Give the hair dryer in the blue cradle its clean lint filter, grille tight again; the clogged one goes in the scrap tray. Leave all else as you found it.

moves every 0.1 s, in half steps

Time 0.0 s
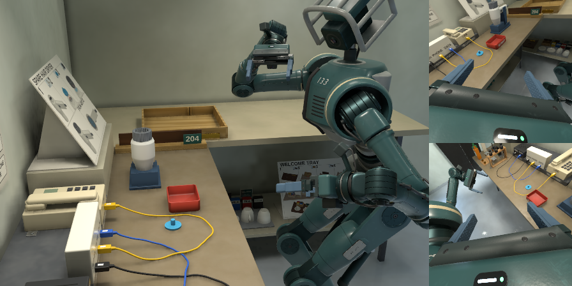C521 R539577584483555418403505523110e525601675 L548625492428536560570539560110e636642503

hold
R500496500 L500496500
R500484500e500484500 L500484500e500484500
R500468500e500468500 L500468500e500466500
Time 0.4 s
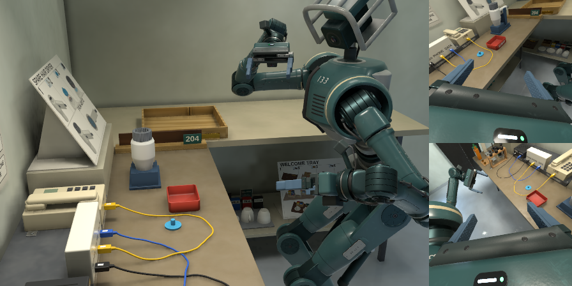C521 R539574584483555418403506523110e525599675 L548622492428536560570539560110e636641502

R500454500e500454500 L500454500e500456500
R500446500e500448497 L500446500e498454496
R500448500e500450497 L500448500e498454496
R500454500e500454500 L500454500e501456498
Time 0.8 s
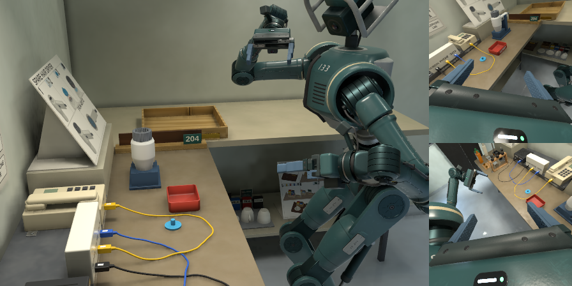C521 R539563584483555418403505523110e525589674 L548611492429536560570539560110e635631502

R500460500e500458500 L500460500e502458501
R500462500e500460500 L500460500e500460500
R500462500e500462500 L500462500e499460502
R500460500e500460500 L500460500e499460502
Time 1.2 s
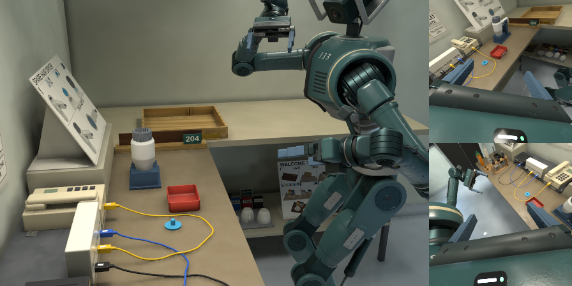C521 R539555584483555418403505523110e525580674 L548603492429536560570539560110e635622502

R500466500e500464503 L500466500e502460504
R500478500e502476504 L500478500e504468505
Le502486504
hold
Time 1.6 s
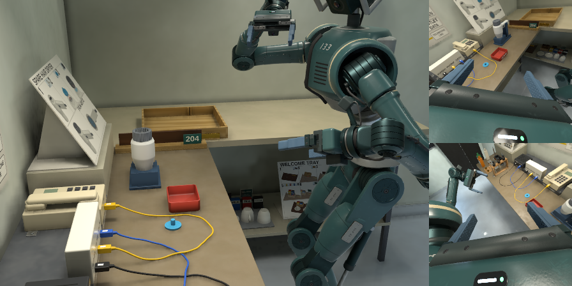C521 R539551584483555418403505523110e525575675 L548599492428536560570539560110e636615503

hold
hold
hold
B501501502
B505506511
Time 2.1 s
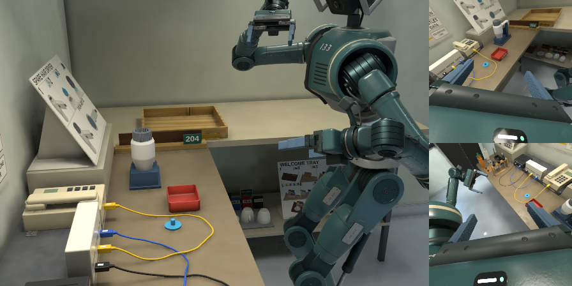C521 R539551584483555418403505523110e525575675 L549599491428536560570539560110e636616503

B511514525
B517522539
B521528549
B524532556
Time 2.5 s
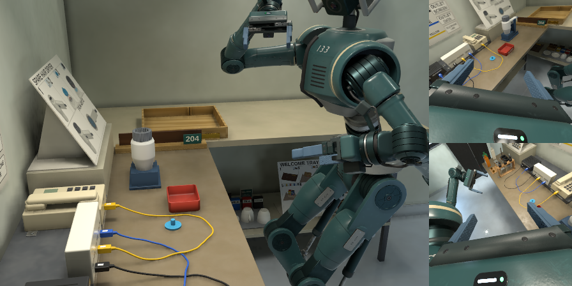C521 R536551571490555417401505515110e512575657 L553599480424536553564539566110e640616497

B526533560
B525533560
B523530555
B519525545
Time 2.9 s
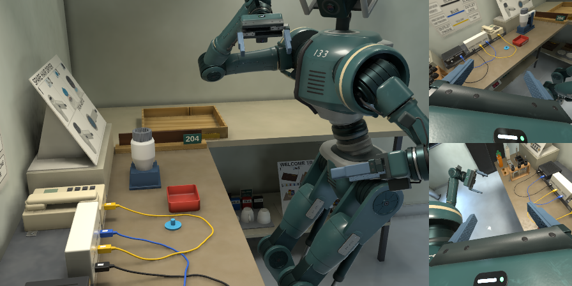C521 R533551540507555417400506496110e495575624 L568599454415536538550539577110e649616489

B515519534
B509511520
hold
hold
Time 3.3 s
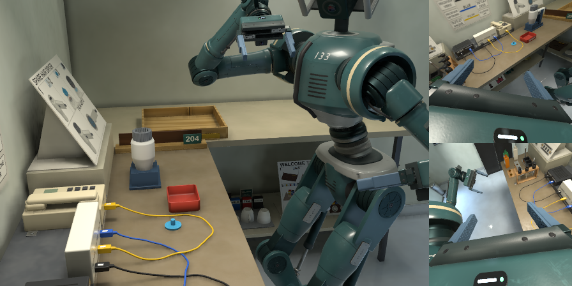C521 R534551529513555417401506489110e490575610 L574599445412536532545538581110e653616486

hold
hold
hold
hold
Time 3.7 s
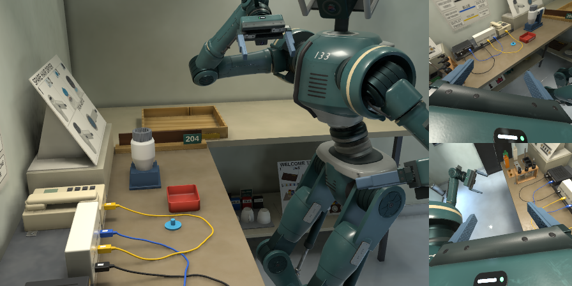C521 R534551530512555417401505489110e490575611 L574599446412536532545539580110e653616487

hold
E495500
E474500
E442500
E408500
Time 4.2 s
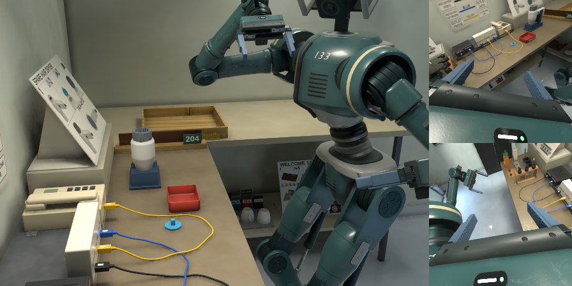C521 R534551530512555417401505489110e490575611 L574599446412536532545539580110e652616486

E384500
E376500
E386500
E413500
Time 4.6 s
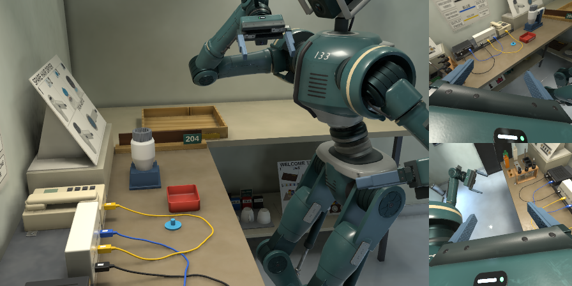C521 R534551530512555417401505489110e490575611 L574599446412536532545539580110e652616486

E448500
hold
hold
hold
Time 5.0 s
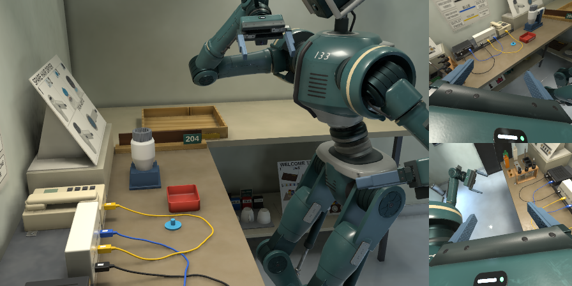C521 R534551530512555417401505489110e490575611 L574599446412536532545539580110e652616486

hold
hold
hold
R487508506506508489468
R471518515513518476500
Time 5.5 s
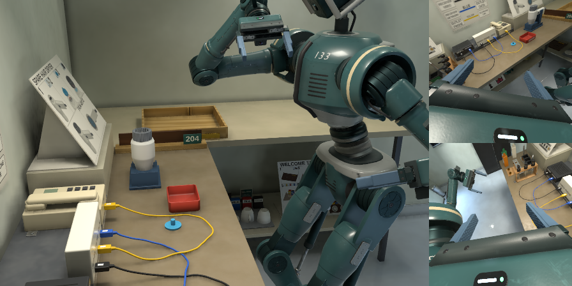C521 R532552531512557418401511493101e490575611 L574599446412536532545539580110e652616486

R448532527521528465500
R430544538528536456500
R417552543533544453500
R412554547533546455500
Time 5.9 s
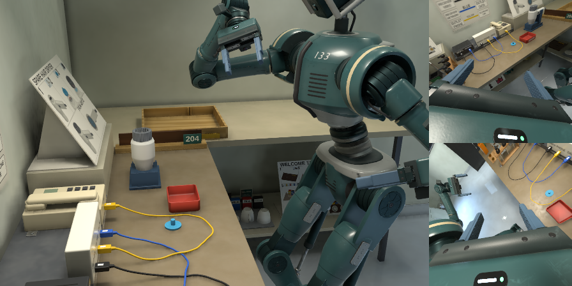C521 R517561539510569429412539526078e489579620 L574599446412536532545539580110e652616486

R412554547534548458500
R412554549534552460500e499492561
R412554547535554464500e498480565
R412552547533556467500e499470559
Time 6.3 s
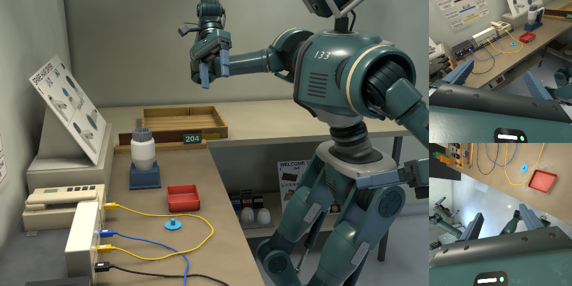C521 R498573549508583444443550566078e489579633 L574599446412536532545539580110e652615487

R410552546532558469500e501478547
R410552548532560471500e502474535
R412552549531560475500e502470533
R412552549530562479500e501474518
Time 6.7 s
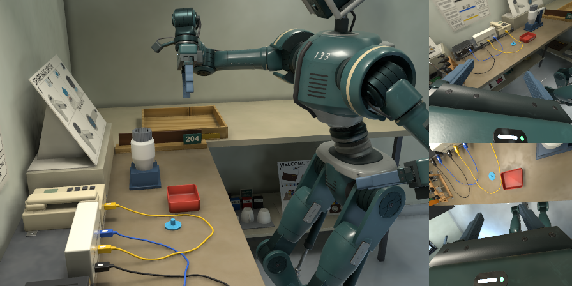C521 R479585559505592462489538592078e489573642 L574599446412536532545539580110e652616486

R412550549530562481500e500474510
R412550549531564485500e499474504
R412550549530566489500e497478493
R412550547528566491500e496476489
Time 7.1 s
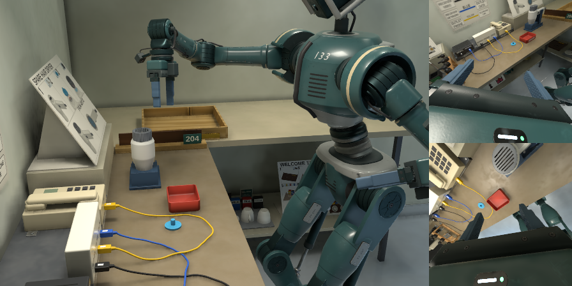C521 R462594569503598480532518593078e489568643 L574599446412536532545539580110e652616486

R414548545527566495500e495480483
R421542542525564499500
R441534532520554502500
R461522521512538502500
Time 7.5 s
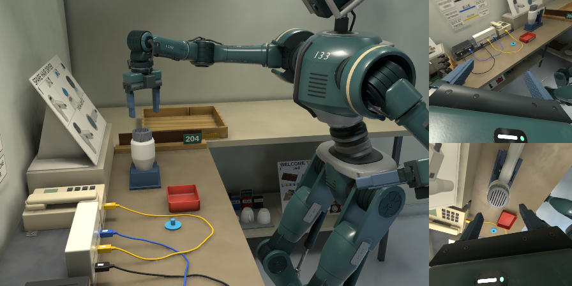C521 R446603578501600497571501571078e488565638 L574599446412536532545539580110e652616487

R482508509506520501500
hold
R500500498
hold
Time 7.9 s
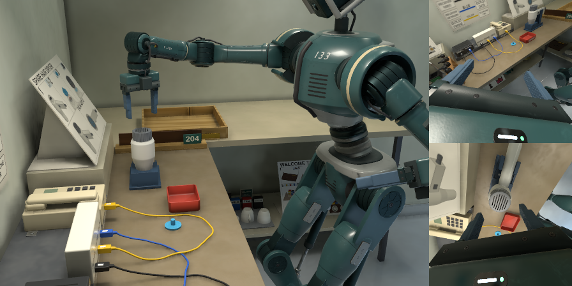C521 R443604579500600500577500564078e488565637 L574599446412536532545539580110e652616487

hold
R498510500
R498520500
R498534502
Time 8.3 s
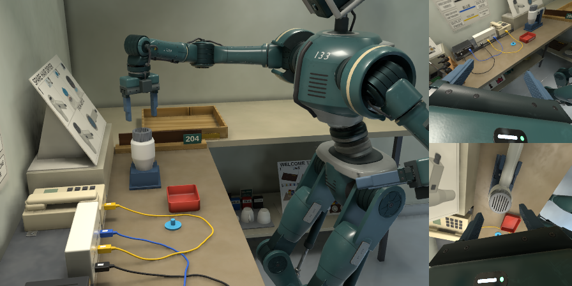C521 R443607579500600500577500564078e488566637 L574599446412536532545539580110e652616486

R498546502
R496548501
R498546502
R498538500
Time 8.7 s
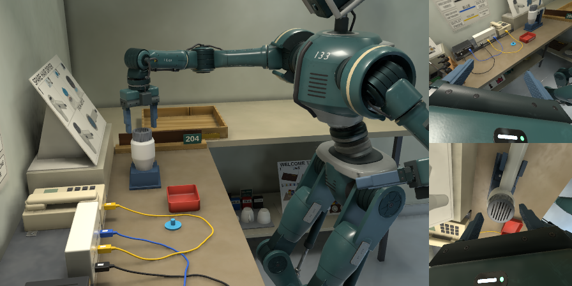C521 R443617579500600500577500564078e488571637 L574599446412536532545539580110e652616486

R500532500
R500522498
R500514500
hold
